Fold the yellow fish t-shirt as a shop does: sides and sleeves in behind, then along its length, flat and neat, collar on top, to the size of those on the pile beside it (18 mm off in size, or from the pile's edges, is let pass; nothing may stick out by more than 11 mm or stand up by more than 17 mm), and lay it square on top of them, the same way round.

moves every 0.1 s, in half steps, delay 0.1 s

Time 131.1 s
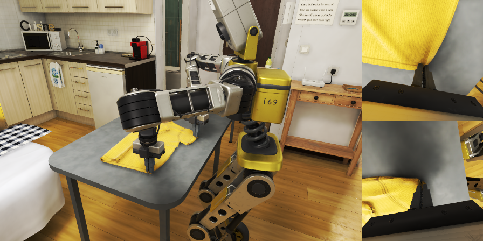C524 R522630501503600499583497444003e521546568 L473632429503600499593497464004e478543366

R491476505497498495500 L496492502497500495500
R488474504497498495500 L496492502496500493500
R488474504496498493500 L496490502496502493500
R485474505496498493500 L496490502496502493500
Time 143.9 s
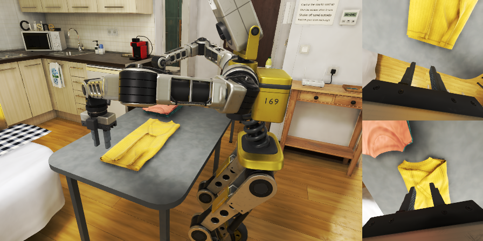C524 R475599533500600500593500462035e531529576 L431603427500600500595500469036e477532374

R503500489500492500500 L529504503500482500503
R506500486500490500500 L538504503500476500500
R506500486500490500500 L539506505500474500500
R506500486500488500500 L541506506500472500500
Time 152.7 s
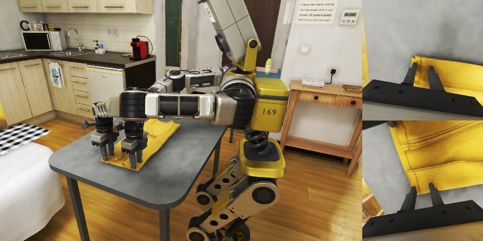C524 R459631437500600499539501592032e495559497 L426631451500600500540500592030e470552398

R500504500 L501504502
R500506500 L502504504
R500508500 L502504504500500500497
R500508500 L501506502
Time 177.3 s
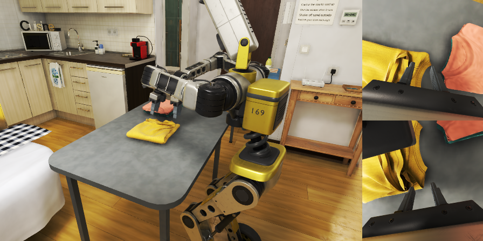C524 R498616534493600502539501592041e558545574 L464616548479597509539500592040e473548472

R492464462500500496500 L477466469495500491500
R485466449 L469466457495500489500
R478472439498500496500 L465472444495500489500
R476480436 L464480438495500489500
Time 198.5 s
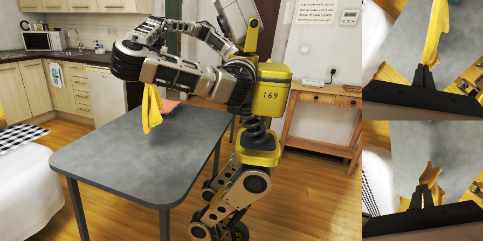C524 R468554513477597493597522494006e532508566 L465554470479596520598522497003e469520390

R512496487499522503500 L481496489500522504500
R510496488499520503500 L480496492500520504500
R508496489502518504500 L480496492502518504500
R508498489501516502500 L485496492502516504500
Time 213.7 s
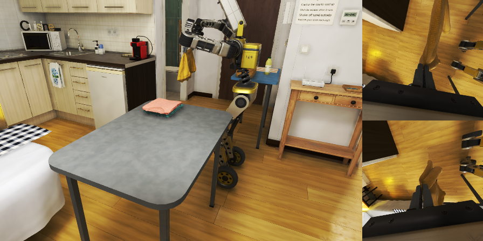C524 R525552743472596502589526462005e593504791 L509552703483595527590526466003e510522620

B528500500
B539500500
B549500500
B556500500
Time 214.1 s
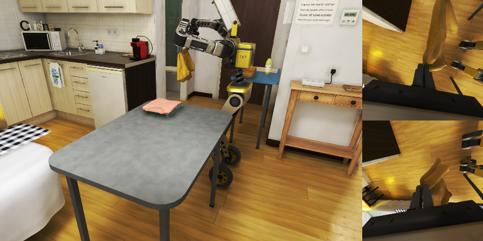C524 R511552749473596502589526462005e579504797 L495553709483595527590526466003e496522626

B561500500
B564500500
B565500500
B564500500
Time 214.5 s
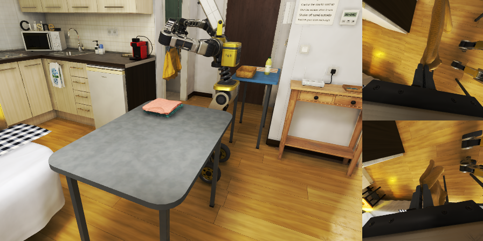C524 R486553760473596501589526462005e554504809 L469553721483595527590526466003e470522638

B561500500
B556500500
B549500499
B540500499
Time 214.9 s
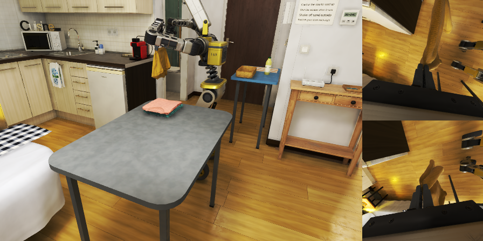C524 R463553771473596501589525462005e531504819 L447553732483595527590526466003e448522648

B529500500
B518500500
B508500501
B501500504
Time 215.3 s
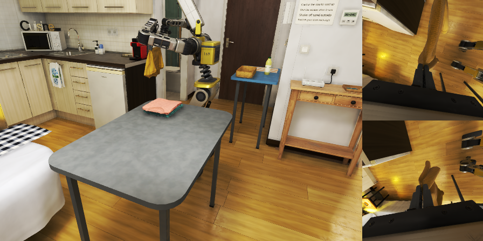C524 R455553775473596501589525462005e523504823 L438553735483595527590526466003e439522652

B500500509
B502500516
B503500523
B504500529
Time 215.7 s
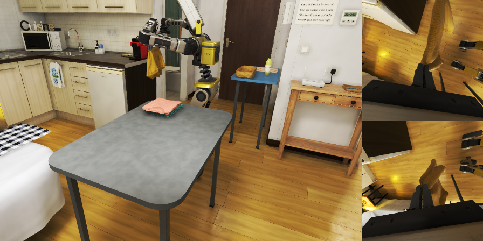C524 R452553771473596500590526466005e517504822 L437553731482595526592526470003e442522647

B505500535
B506500542
L499500498 B506500548
R499500498 B506500553
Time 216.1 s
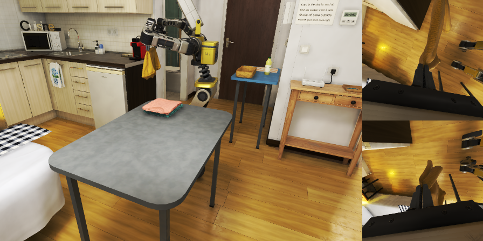C524 R443553759473596497594526477005e502504818 L433553718479595524595526481003e449522636

B507500558
B508501563
B508501567
R499500498 B508501571
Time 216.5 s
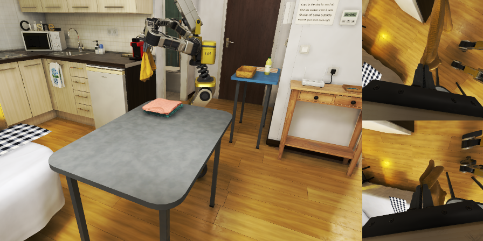C524 R432553740474596492597526496005e479504809 L431553697475595520597526499003e461522620

L502500499 B509500574
B509500577
B509501580
B510501582
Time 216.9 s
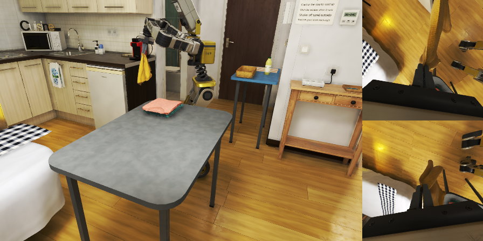C524 R425553714477596486595526518005e454504792 L434553673471595513594526522003e481522604

L501500497 B510501583
B510501584
B510501584
B510500584
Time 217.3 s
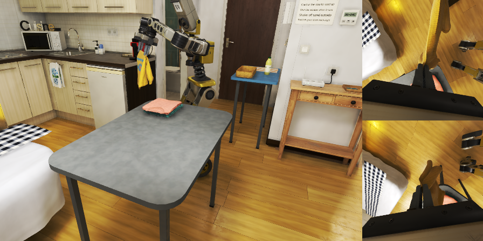C524 R424553685481596481587526542005e433504767 L443553646468595505585526545003e506522592

B510500583
B510501582
B510501580
B509501577
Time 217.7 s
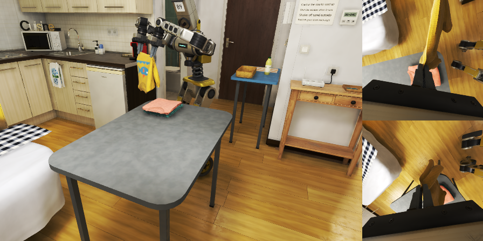C524 R430553656486596477574526562005e418504739 L458553624468595497572526565003e533522587

B509501574
B508501571
B508500568
B507500564
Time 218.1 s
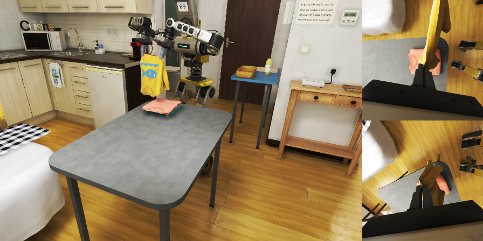C524 R441553634492596474559526577005e411504712 L475553608469595490556526579003e556522589

B507500559
B507500553
B506500548
R498500501 L498500501 B505501542
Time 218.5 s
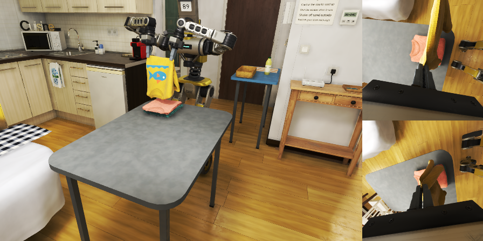C524 R452553618496596473545526585005e410504690 L490553599471595486542526587003e574522593

B504501536
B504500530
B503500524
R498500501 B502500517
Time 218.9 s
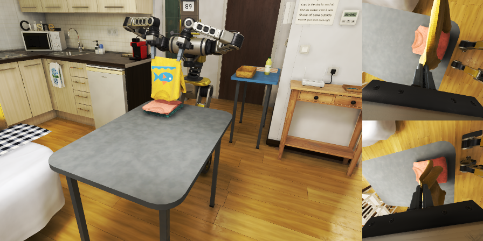C524 R460553611499596473537526589005e411504678 L500553595473595483533526591003e583522597

R499498503 L498498501 B501500510
hold
R498500501
hold
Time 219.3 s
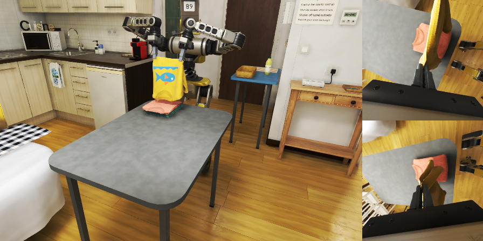C524 R461553610499596473536526590005e411504676 L501553595473595482532526591003e584522598

hold
hold
hold
hold
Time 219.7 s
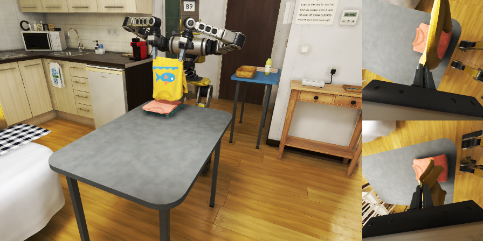C524 R461553610499596473536526590005e411504676 L501553595473595482532526591003e584522598

hold
hold
hold
hold
hold
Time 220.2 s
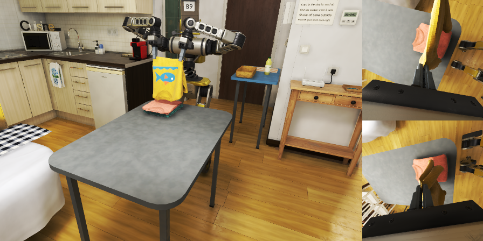C524 R461553610499596473536526590005e411504676 L501553595473595482532526591003e584522598

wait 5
R495500496 L497500495
R493500490498500501500 L492500488498500501500
R488500486496502502500 L487500484
R486500482496502502500 L486500480496502502500
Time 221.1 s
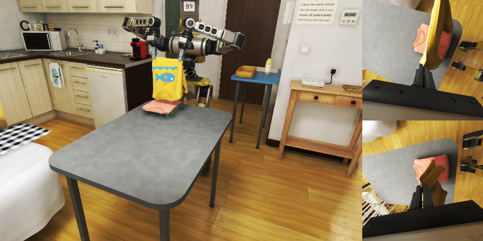C524 R460553608499596472536527589005e411504676 L500553592473595482532527591003e583522597

R485500479496500502500 L484500477496502502500
R483500475495500503500 L481500472495500503500
R478500471495502503500 L477500469495500503500
R476500467495502503500 L476500465495502503500
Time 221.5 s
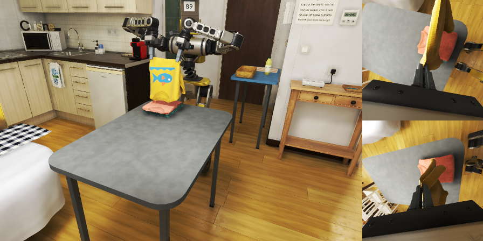C524 R456553602497595469536530588005e411505675 L496553587471593479533530590003e580523597

R475500464493502504500 L475500459493502504500
R474500462492502502500 L474500457493500504500
R472500458492502502500 L471498456493500504500
R470500455493502504500 L470500455492500502500
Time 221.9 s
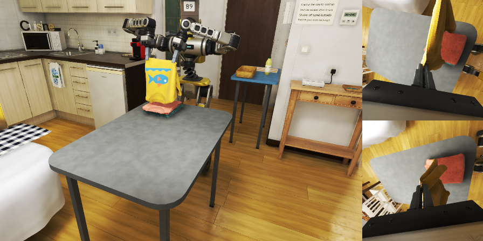C524 R450553594495593464537535586005e412507673 L489553578469592475533535588003e575523596

R471500452491502505500 L472500449490500503500
R472500449491502505500 L473500447491500505500
R474500448491502505500e513502482 L473500447491500505500
R475500446490500503500 L472500445491500505500
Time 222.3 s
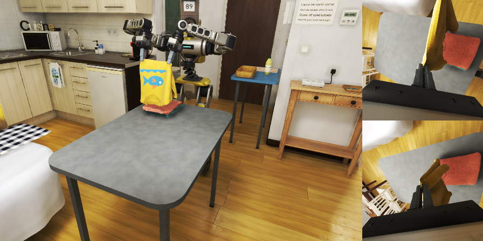C524 R444553583491591459538541583005e414509669 L483553566467589470532541585003e569524596

R475500443490500503500 L474500444491500505500
R474502439492500502500 L474502441493498504500
R474504439493500504500 L475506438493498504500
R474506441491500505500 L476508440491500505500
